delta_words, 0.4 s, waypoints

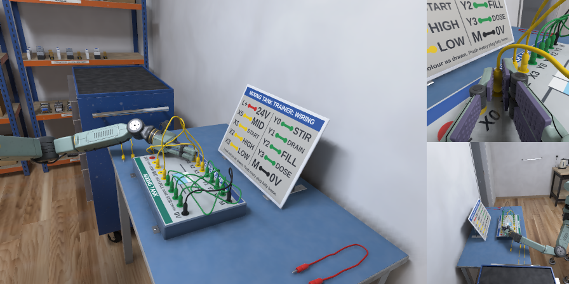R -52 479 903, 91 18 -38, -38 0 -92, 11. Base. Camera 560, 3 43 90, 100 -6 0

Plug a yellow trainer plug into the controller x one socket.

R down 15 tipleft 1 close 10 B500500500
